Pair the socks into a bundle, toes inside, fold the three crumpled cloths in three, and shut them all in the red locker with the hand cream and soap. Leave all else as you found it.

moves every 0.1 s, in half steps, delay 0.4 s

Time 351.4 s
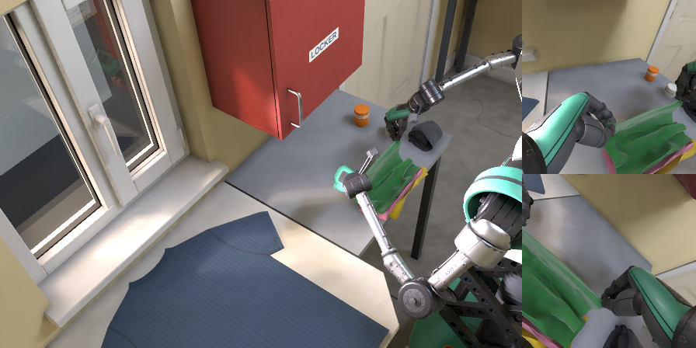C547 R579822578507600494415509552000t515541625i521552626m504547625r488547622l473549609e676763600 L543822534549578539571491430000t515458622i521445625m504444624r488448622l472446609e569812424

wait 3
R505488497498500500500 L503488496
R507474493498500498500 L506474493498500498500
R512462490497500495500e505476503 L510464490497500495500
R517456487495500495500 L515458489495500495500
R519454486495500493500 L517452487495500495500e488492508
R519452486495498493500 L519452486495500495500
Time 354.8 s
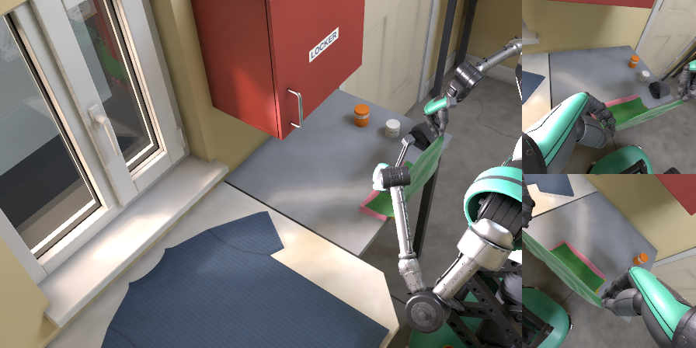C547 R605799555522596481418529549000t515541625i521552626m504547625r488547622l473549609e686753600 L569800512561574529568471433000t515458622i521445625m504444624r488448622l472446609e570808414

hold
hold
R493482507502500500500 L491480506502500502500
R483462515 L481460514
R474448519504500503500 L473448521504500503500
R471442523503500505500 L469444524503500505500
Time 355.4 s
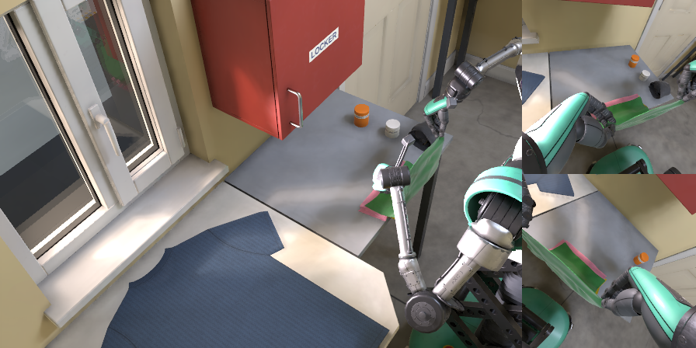C547 R605799555522596481418529549000t515541625i521552626m504547625r488547622l473549609e686753600 L569800512561574529568470433000t515458622i521445625m504444624r488448622l472446609e570808414

R471442525503500507500 L469442524505500505500
R471444525505500507500 L468442526507500507500
R469446524507500507500e484476497 L468446526507500507500e469480545
R466448526509500508500 L466450526507500507500
R463458529508500510500 L464458527508500510500
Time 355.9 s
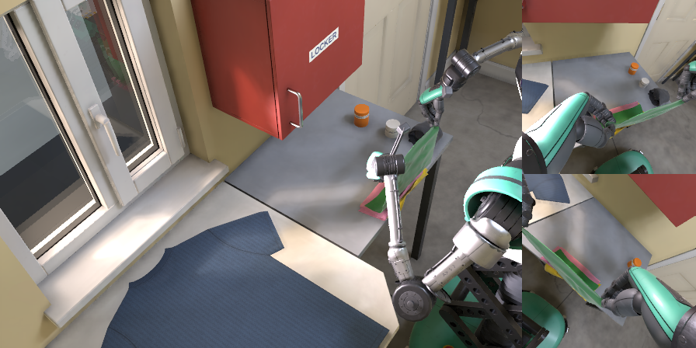C547 R600789560520596483417526550000t515541625i521552626m504547625r488547622l473549609e683750600 L564790516559575530569473432000t515458622i521445625m504444624r488448622l472446609e561804422

R461470533508500510500 L459470530508498510500
R454482538508500510500 L454482538508498510500
R447490542508500512500 L447490542510500510500
R441496547508500512500 L439494547510500512500
R439498549510500512500e480500498 L437496548510500512500
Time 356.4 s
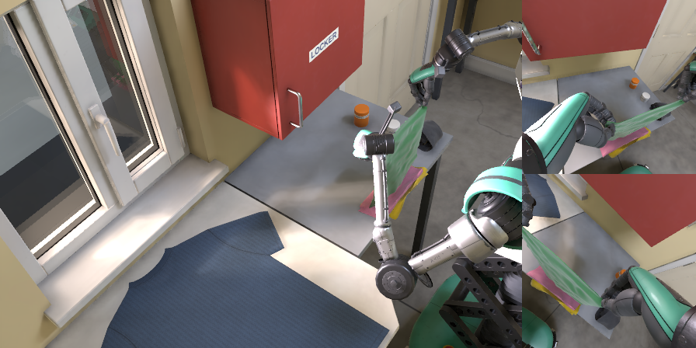C547 R591775567513599489416517551000t515541625i521552626m504547625r488547622l473549609e679745600 L554776524554577535570483431000t515458622i521445625m504444624r488448622l472446609e553798433

R444498544508500510500e476496495 L442496545508498510500
R451498539506500509500 L451500539507498507500
R463504529506500509500 L461502529507498507500
R473516521505502507500 L471514521505498507500
R480518516505500505500 L480518516505498505500
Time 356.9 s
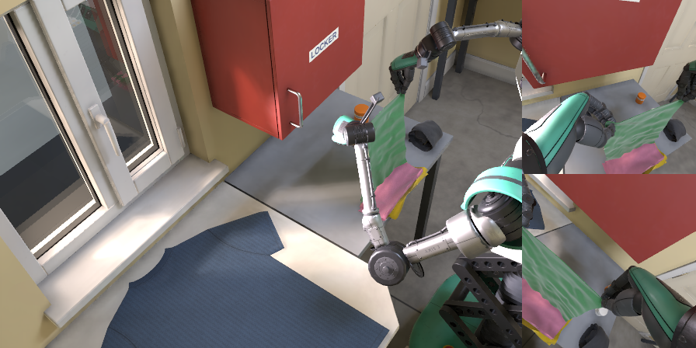C547 R576773579504600497415505552000t515541625i521552626m504547625r488547622l473549609e673745599 L540773536546579541571495429000t515458622i521445625m504444624r488448622l472446609e550795441

R487522512504500503500 L488522510504500503500
R500526502 L498526500
R510526492498500500500 L508526491498500500500
R519526486496500497500 L519526486498498498500
R524526480497500495500 L526524481497498495500
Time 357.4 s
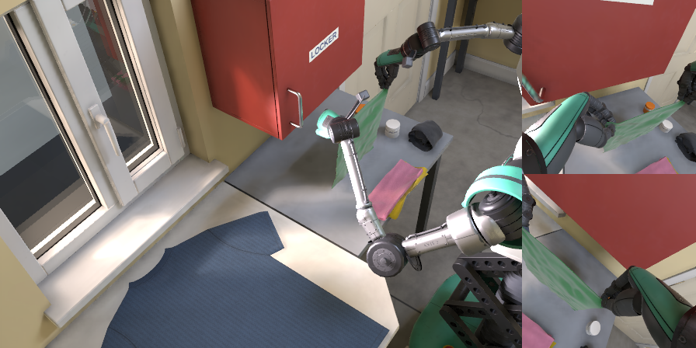C547 R567775587498600502415498552000t515541625i521552626m504547625r488547622l473549609e669746599 L530775544542579545571502430000t515458622i521445625m504444624r488448622l472446609e550794445

R534522474495500493500 L534522474493500493500
R539518469492500490500 L539518467492502490500
R544514464490500488500e518496504 L544514464492502488500
R544510464492500488500 L544510464490500488500
R541506468492500488500 L539508467490500490500
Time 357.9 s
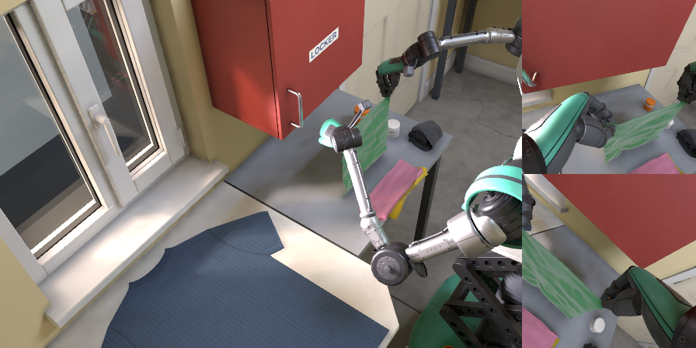C547 R569782585499600500415500552000t515541625i521552626m504547625r488547622l473549609e671749599 L533783542542579544572501430000t515458622i521445625m504444624r488448622l472446609e553798440

R536500473492500490500 L537502471492500490500
R534502474492500490500 L536502473492500490500
R534502474492500490500 L534500474492502490500
R529500475494500491500 L529500475494502491500
R524500480493500493500 L525500478493502493500
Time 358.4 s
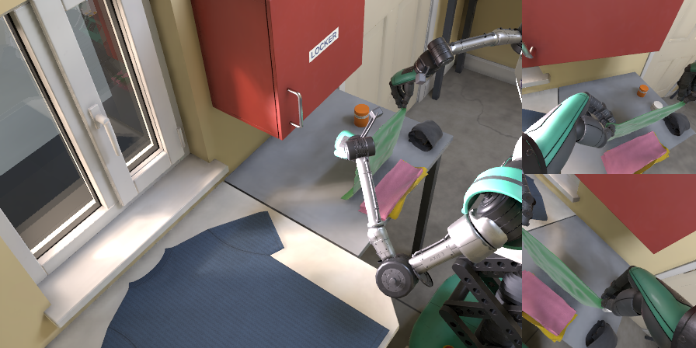C547 R581786576509599493415511552000t515541625i521552626m504547625r488547622l473549609e676749600 L544786533550578538571489431000t515458622i521445625m504444624r488448622l472446609e555801434

R520500484495500493500 L520500484495500495500
R515500489497500495500 L514500491497500495500
L507500495
hold
R500500500
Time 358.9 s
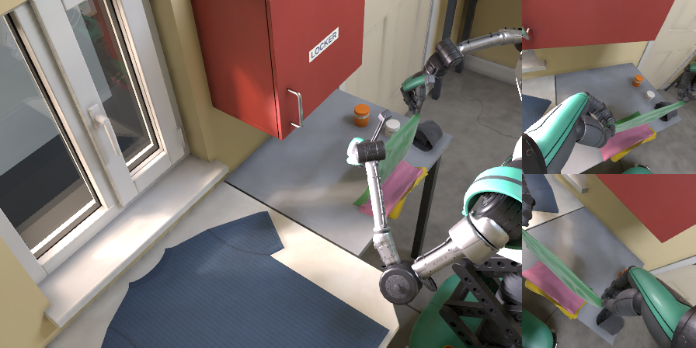C547 R589786569516598486416521551000t515541625i521552626m504547625r488547622l473549609e678749600 L552787526556576533570478432000t515458622i521445625m504444624r488448622l472446609e556801430

hold
hold
hold
hold
R505500497 L503500496
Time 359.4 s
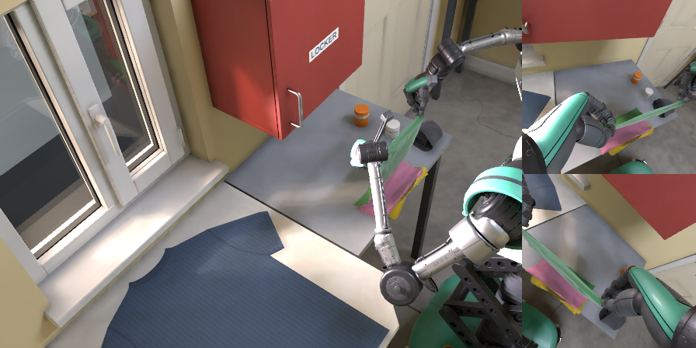C547 R591786567518597485417523551000t515541625i521552626m504547625r488547622l473549609e679749600 L554787524558575532569476432000t515458622i521445625m504444624r488448622l472446609e556801429

R507500493498500498500 L507500493
R512500490 L512500490498500500500
R515498489 L515500489498500498500
R517500487 L515500489498500498500
R517502487498500498500e510494500 L515502489
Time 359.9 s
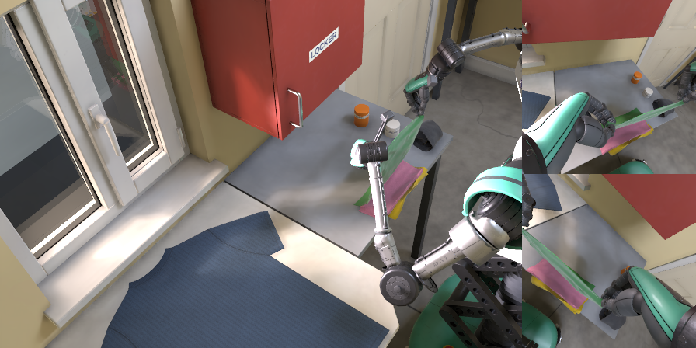C547 R591786567518597485417523550000t515541625i521552626m504547625r488547622l473549609e679749600 L554787524558575532569476432000t515458622i521445625m504444624r488448622l472446609e556801429

R517508487 L517508487498500498500
R517514485498500498500 L517514485
R517524485 L517522485498500498500
R517528487498500498500 L515526487e520516484
R514528491 L515528489498502498500
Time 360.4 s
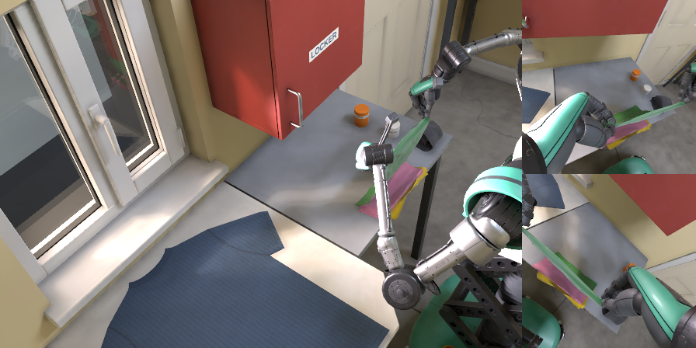C547 R595786564520597484417525550000t515541625i521552626m504547625r488547622l473549609e681749600 L558787521559575531569474432000t515458622i521445625m504444624r488448622l472446609e558802426

R514526491498500498500 L514528491
R512526490 L512526490498500500500
R510526490 L512526490
R507520493498500500500 L509520494498500500500
R507516495 L505516495498500498500
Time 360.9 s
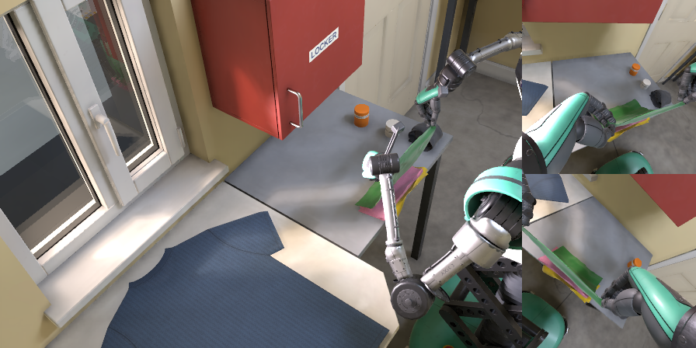C547 R600793560521596482418527550000t515541625i521552626m504547625r488547622l473549609e683751600 L562793518560574530568472432000t515458622i521445625m504444624r488448622l472446609e562805421

L502508498
hold
hold
hold
R500500500
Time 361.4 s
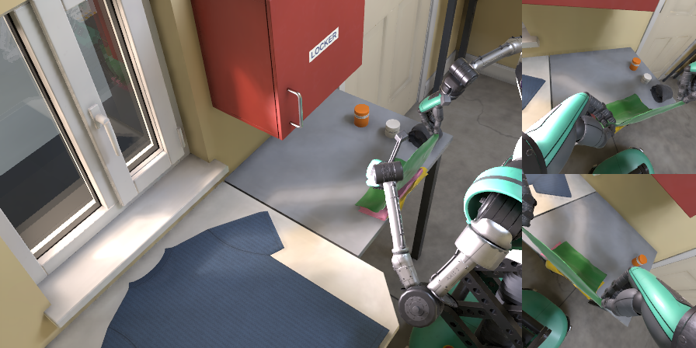C547 R602799558522596481418529550000t515541625i521552626m504547625r488547622l473549609e685753600 L565799515561574529568471433000t515458622i521445625m504444624r488448622l472446609e566807416

R500496500 L500496500
R500488502 L498488502
R498476502 L498478502502500502500
R498468502502500500500 L495472503
R498468502 L495470503
R497472504502500502500e496484497 L495472503
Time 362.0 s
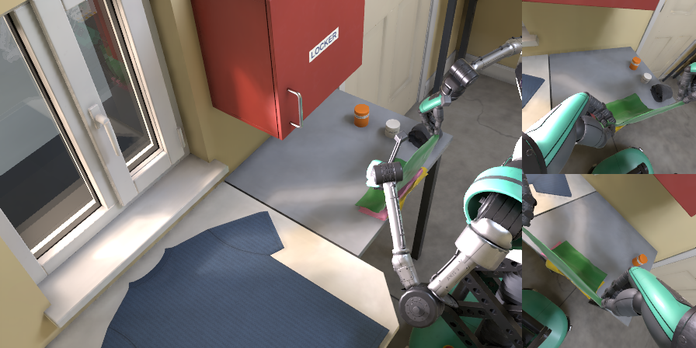C547 R602798558522596481418529550000t515541625i521552626m504547625r488547622l473549609e685753600 L565799515561574529568470433000t515458622i521445625m504444624r488448622l472446609e566807416

R498478502e502488500 L498480502502500500500
Re502494500
L500496500
hold
L500500500
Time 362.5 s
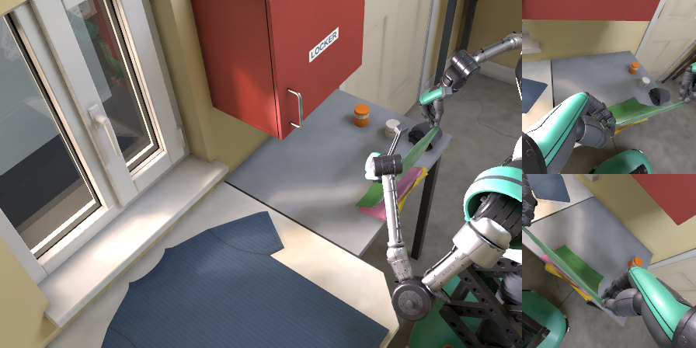C547 R601791559521596482418527550000t515541625i521552626m504547625r488547622l473549609e684751600 L564792516560574530568472433000t515458622i521445625m504444624r488448622l472446609e562805420

hold
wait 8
R500512500 L503510496
R500524500 L507522495
R500532500 L507532495
R500536502 L505534497500500502500
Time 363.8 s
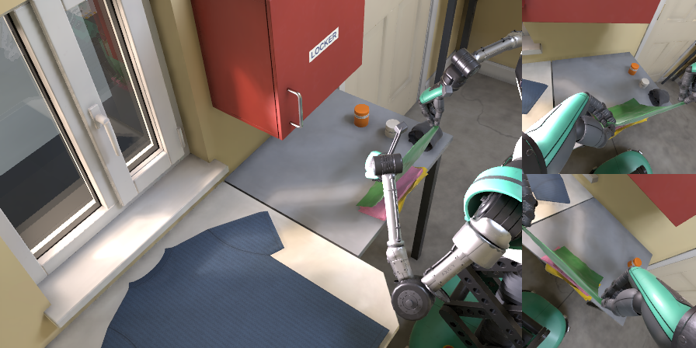C547 R601790559521596482418527550000t515541625i521552626m504547625r488547622l473549609e684750600 L564791516560574530568472432000t515458622i521445625m504444624r488448622l472446609e562805420

R495538505502500502500 L498534500501500504500
R490536508505500505500 L493534505503500505500
R485534511507500507500 L485534511505500507500
R483534515507500507500 L481534514507500507500
R478532518507500507500 L476532520507500507500
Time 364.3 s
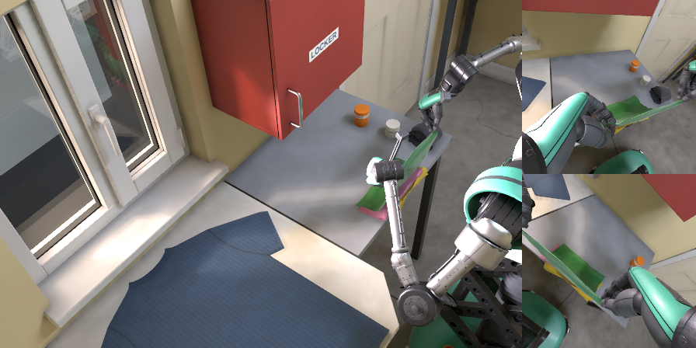C547 R601797559521596482418527550000t515541625i521552626m504547625r488547622l473549609e684752600 L565798516560574530568472432000t515458622i521445625m504444624r488448622l472446609e566806417

R473532521505500507500 L471532523505500507500
R466530528505500507500 L466530526505498505500
R461530531505500505500e485506501 L461530529505498505500
R461528531503500505500 L459528532503500505500
R459526532503500505500 L459526532503500505500
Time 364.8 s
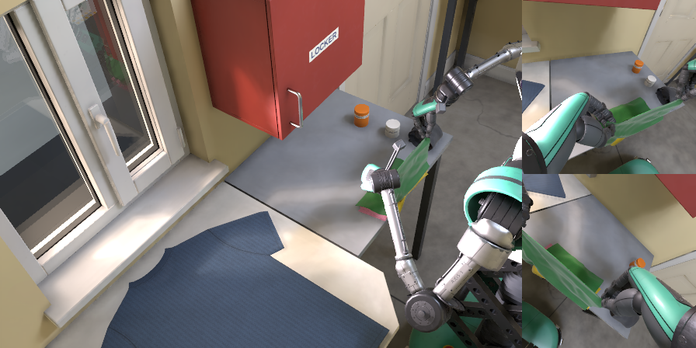C547 R597806563516598487416520551000t515541625i521552626m504547625r488547622l473549609e684756601 L561807519556576534569480431000t515458622i521445625m504444624r488448622l472446609e570809414

R458526534503500505500 L457524532505498505500
R456524536505500505500 L456524534505498505500
R456524536505500505500 L454524536503500505500
R456522536503500505500 L454520536503500505500
R463516529503500505500 L461516529503498505500
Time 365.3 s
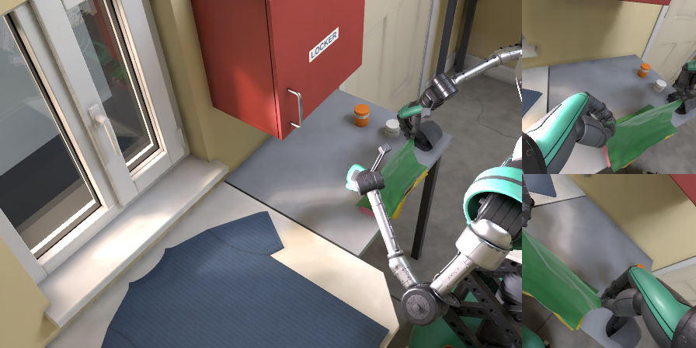C547 R587814571512599490415515551000t515541625i521552626m504547625r488547622l473549609e680759600 L550815527552577536570485430000t515458622i521445625m504444624r488448622l472446609e569811420

R473512521e484500497 L473512521
R485506511 L485504511502498502500
R495500505502502502500 L495500503
hold
hold
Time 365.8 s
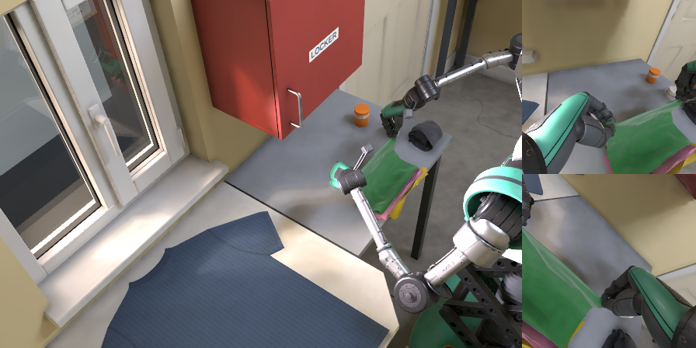C547 R575821581508599494415510552000t515541625i521552626m504547625r488547622l473549609e673763600 L539821537549578539571490430000t515458622i521445625m504444624r488448622l472446609e567811429

hold
R505498497 L503498496
R510500492502498502500 L508500491502500502500
R515500489503498505500 L515500489504500503500
R517502487503500505500 L517500487503500505500
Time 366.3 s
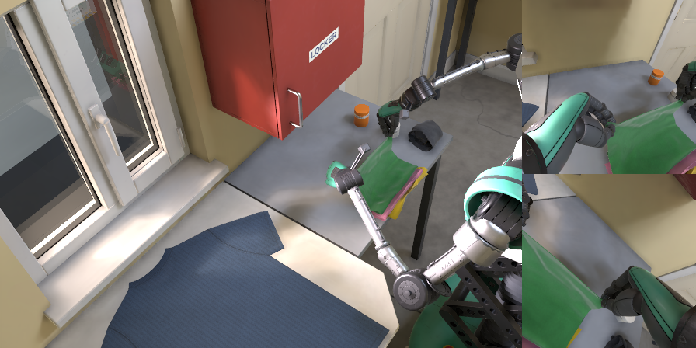C547 R573822582507600494415509552000t515541625i521552626m504547625r488547622l473549609e672762599 L537822539548578539571491430000t515458622i521445625m504444624r488448622l472446609e567811430

R517504487503502505500 L517504485503500505500
R517506485503500505500 L517506485503500505500
R519506486505500505500 L519506486505502505500
R521508486505500505500 L519506486507502507500
R522510484507500507500 L520510484507500507500
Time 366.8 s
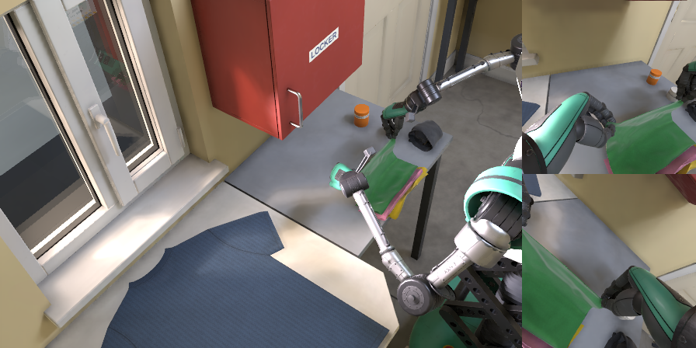C547 R576822580504600496415505552000t515541625i521552626m504547625r488547622l473549609e675763600 L540822536546579541572494430000t515458622i521445625m504444624r488448622l472446609e569812427

R522512484507500507500 L520512484507500507500
R520514484507500507500 L519514486506500509500
R519514486508500510500 L519514486506500509500
R519516486508500510500 L519514486507500507500
R517518485507500507500 L517516487507500507500
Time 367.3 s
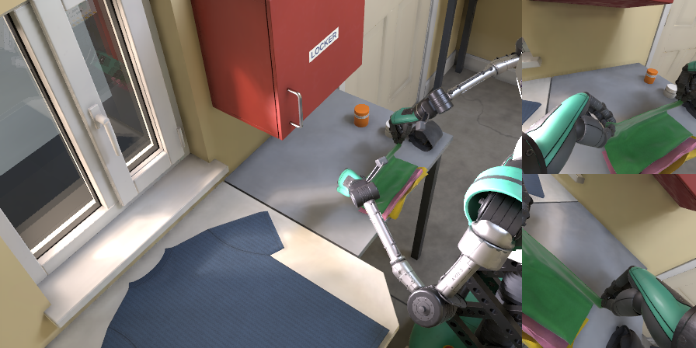C547 R581824576498600502415497552000t515541625i521552626m504547625r488547622l473549609e679764600 L545825532542579545571502430000t515458622i521445625m504444624r488448622l472446609e574813419

R517518487505500507500e510504500 L517518487507500507500
R517520487507500507500 L517520487507500507500
R515520487507500507500 L517520487507500507500
R515522487507500507500 L515520487507500507500
R515520489505500507500 L513520488505500507500
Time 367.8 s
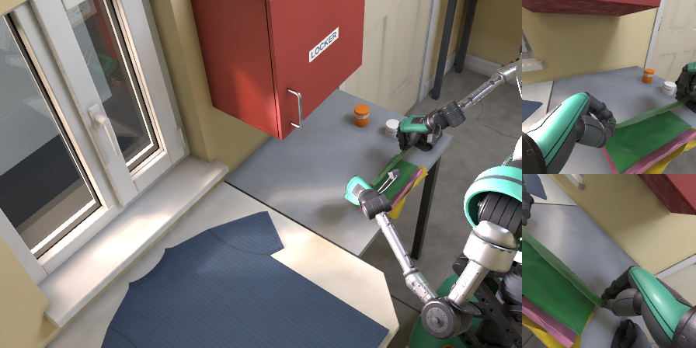C547 R585829572490599508415487552000t515541625i521552626m504547625r488547622l473549609e684768599 L549829528535579550571513430000t515458622i521445625m504444624r488448622l472446609e581814411

R512518490505500507500 L512518490505500507500
R509514494503500505500 L509512494
R507510495504500503500 L507510495504500503500
hold
hold
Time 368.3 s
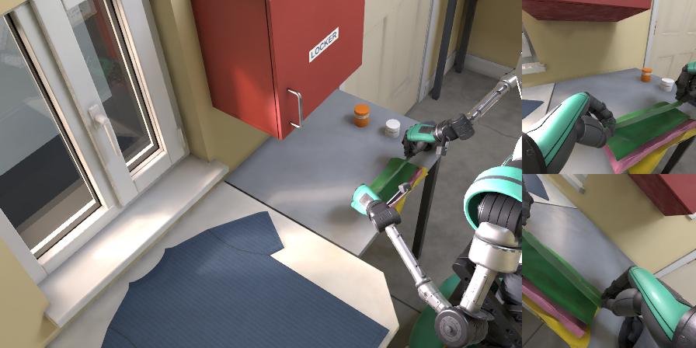C547 R589834569483598514417479551000t515541625i521552626m504547625r488547622l473549609e686771599 L553835525530578555570521431000t515458622i521445625m504444624r488448622l472446609e588814405

R500500500
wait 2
R503500496500500502500 L502500498
R507502495502500502500 L505502495502500502500
R509504494504500503500 L507504493503500505500
R509506494503500505500 L510504492503500505500
